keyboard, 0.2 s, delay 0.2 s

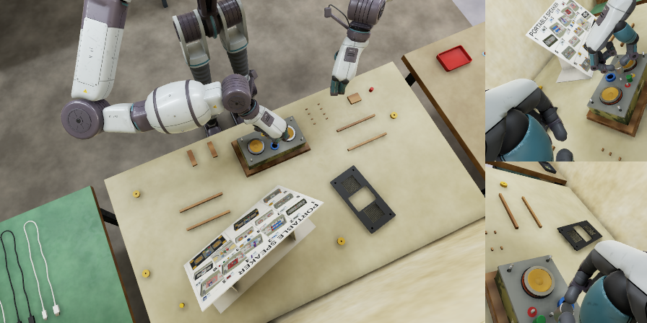R 78 1080 444, -2 100 1, 87 2 -50, 6, tips 24 38 134, 27 74 136, 9 56 79. L 288 992 587, 0 100 0, 19 0 98, 4, tips 24 -41 133, 26 -76 136, 9 -54 93. Base. Camera 1185, -1 95 31, 100 1 0

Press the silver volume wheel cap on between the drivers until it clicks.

R> f2 x6 thumb 1 1 0 index 0 -1 0 L> x1
